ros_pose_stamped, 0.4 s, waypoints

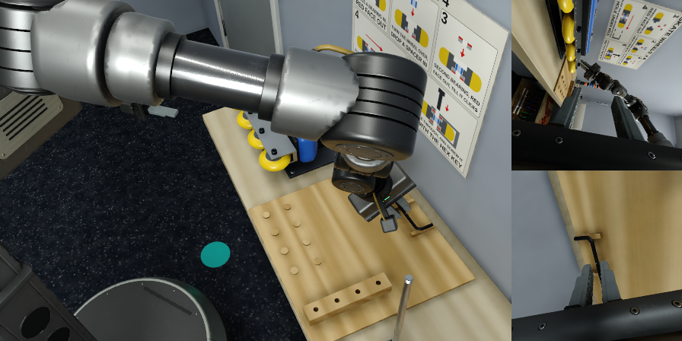R 413 -600 794, 39 -30 -87, -69 53 -50, 13. L 409 -39 882, 13 -99 0, 0 0 100, 46. Camera -185 -747 1605, 52 43 -74, 51 -85 -13
right_pose: {position: {x: 0.4130, y: -0.6005, z: 0.7942}, orientation: {x: -0.426, y: 0.867, z: -0.231, w: 0.114}}
right_gripper: {position: 0.0126}
left_pose: {position: {x: 0.4091, y: -0.0392, z: 0.8823}, orientation: {x: 0.706, y: 0.045, z: 0.045, w: 0.705}}
left_gripper: {position: 0.0458}

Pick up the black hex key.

right_pose: {position: {x: 0.4258, y: -0.6089, z: 0.7674}, orientation: {x: -0.422, y: 0.869, z: -0.231, w: 0.113}}
left_pose: {position: {x: 0.4095, y: -0.0392, z: 0.8823}, orientation: {x: 0.706, y: 0.045, z: 0.045, w: 0.705}}
